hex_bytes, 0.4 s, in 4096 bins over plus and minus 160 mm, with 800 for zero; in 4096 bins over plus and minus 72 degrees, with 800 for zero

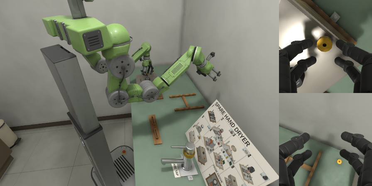R 415 489 837, 62 71 33, 47 0 -88, 54, tips 18 -35 147, 18 35 146, -18 35 146, -18 -35 147. L 21 678 1268, -1 100 0, 73 1 68, 39, tips 18 25 147, 18 -30 147, -18 -25 146, -18 26 146. Base. Camera 807, -5 58 82, 100 8 0

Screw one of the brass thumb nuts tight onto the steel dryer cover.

80080080080080080092280080080080080080080080080080080080084E8AA7FB8037F8264BAF8008008008008218018008008008007F4807800800800
